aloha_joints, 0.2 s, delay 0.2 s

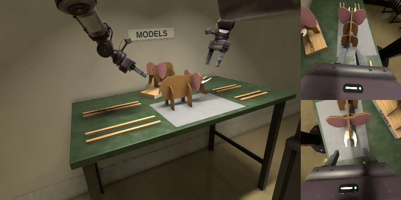R joints 95 61 -114 103 -55 11 -129, 476 -232 213, 5 33 -94, 99 -15 0, 77. L joints 67 45 -82 67 -65 38 -166, 529 160 204, -12 -76 -64, -99 15 0, 30. Torso joints 852. Base. Camera -210 461 363, 86 -38 -35, -43 -90 -7
[1.169, 0.786, -1.437, 1.173, -1.131, 0.659, -2.903, 0.27, 1.663, 1.064, -1.990, 1.791, -0.961, 0.190, -2.259, 0.70, 0.852, 0.000, 0.000, 0.000]

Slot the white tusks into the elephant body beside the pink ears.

done
